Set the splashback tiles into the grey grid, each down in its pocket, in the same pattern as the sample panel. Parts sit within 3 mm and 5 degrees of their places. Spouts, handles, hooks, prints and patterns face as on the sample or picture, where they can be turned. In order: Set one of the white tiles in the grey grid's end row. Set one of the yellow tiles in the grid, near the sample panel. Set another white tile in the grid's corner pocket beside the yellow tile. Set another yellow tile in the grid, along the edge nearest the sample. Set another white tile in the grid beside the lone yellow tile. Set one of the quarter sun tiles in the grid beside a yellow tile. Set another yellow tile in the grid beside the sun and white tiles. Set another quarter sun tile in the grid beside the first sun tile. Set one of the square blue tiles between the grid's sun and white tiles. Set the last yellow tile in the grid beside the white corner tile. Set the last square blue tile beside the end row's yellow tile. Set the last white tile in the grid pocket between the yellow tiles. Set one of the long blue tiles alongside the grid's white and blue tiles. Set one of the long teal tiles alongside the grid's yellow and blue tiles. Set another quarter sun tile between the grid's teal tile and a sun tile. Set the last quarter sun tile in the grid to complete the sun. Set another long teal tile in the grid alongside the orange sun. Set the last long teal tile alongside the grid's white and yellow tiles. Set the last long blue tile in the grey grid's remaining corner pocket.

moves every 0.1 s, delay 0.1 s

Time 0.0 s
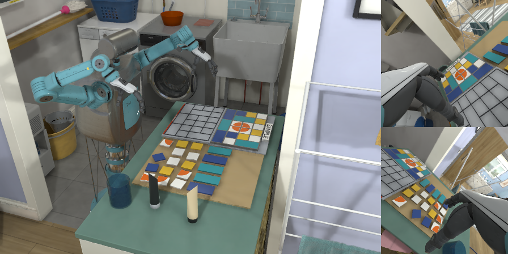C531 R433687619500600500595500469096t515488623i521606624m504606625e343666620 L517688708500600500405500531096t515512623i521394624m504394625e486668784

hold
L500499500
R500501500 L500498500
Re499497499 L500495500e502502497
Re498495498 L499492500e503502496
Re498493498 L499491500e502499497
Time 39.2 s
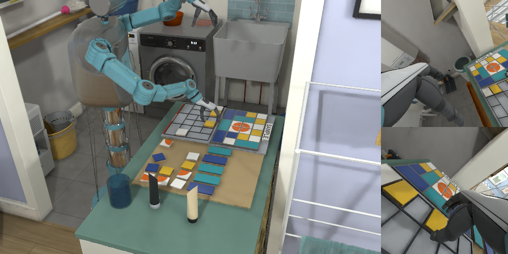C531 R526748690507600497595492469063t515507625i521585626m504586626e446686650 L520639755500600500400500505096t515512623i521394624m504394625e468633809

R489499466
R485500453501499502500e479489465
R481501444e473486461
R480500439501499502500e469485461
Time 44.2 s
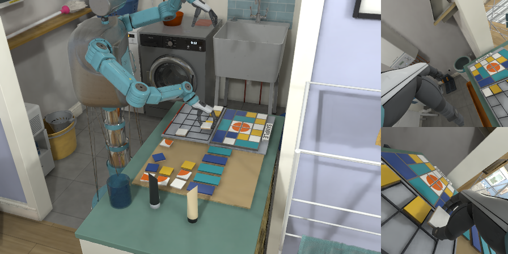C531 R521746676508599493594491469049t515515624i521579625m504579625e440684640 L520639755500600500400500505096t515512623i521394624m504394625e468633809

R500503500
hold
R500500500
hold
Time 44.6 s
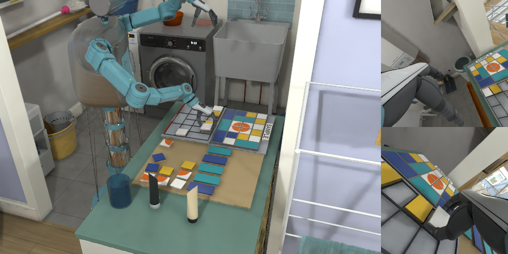C531 R521748676508599493594490469049t515515624i521579625m504579625e439685640 L520639755500600500400500505096t515512623i521394624m504394625e468633809

hold
hold
R500504500
R501508499499500500500
R500509500
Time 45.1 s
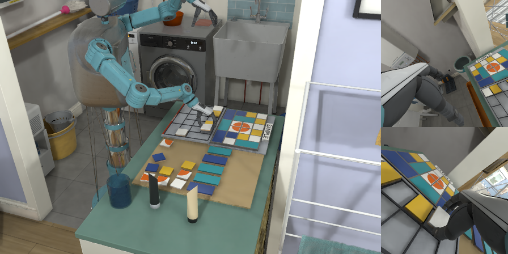C531 R521749676508599493594490469049t515515624i521579625m504579625e439685640 L520639755500600500400500505096t515512623i521394624m504394625e468633809

R500507501500500500500
R499505502503499500500
R498503501504499499500
R498501500503500499500
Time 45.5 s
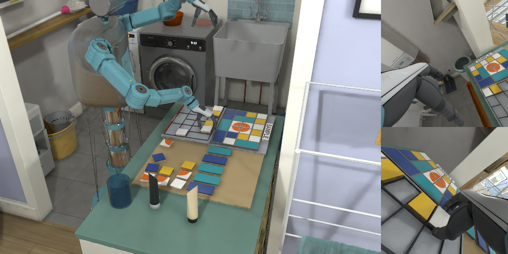C531 R521751676508600495595491469049t515515624i521579625m504579625e439686641 L520639755500600500400500505096t515512623i521394624m504394625e468633809

hold
hold
Rt500512498i500493499m500495499
R501500500t500504500i500498500m500498500
R501500500501500501500t500499500i500501500m500501500
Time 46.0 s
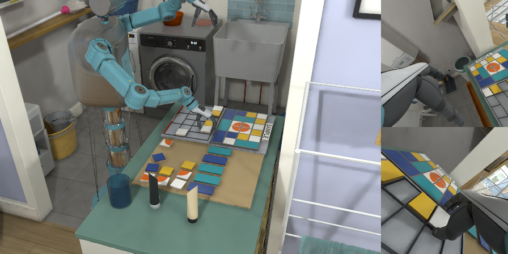C531 R521752676509600497595491469049t515515624i521579625m504579625e438686640 L520639755500600500400500505096t515512623i521394624m504394625e468633809

R501499500t500499500i500502500
R500498500t500499500i500502500m500502500
R500497500t500498500i500502500m500503500
R500491500t500494500i500505500m500506500
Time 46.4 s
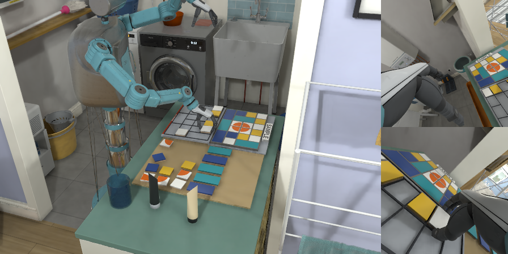C531 R521751676508600498595492469053t515513624i521581626m504581626e438686640 L520639755500600500400500505096t515512623i521394624m504394625e468633809

R500486498500500501500m500505500e501491495
R497489491e498490491
R494495482500501501500t501499500
R490500469
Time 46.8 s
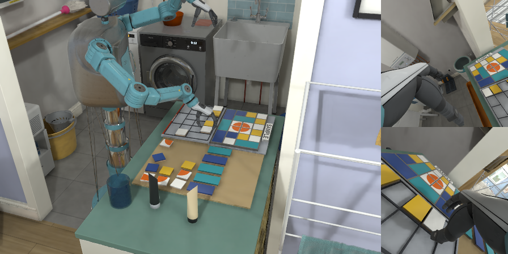C531 R520747674507600497595492469063t515508624i521585626m504586626e438683638 L520639755500600500400500505096t515512623i521394624m504394625e468633809

R487500457501502501500
R483500447501502501500
R482500442500502502500
R481500441500502502500e473482475
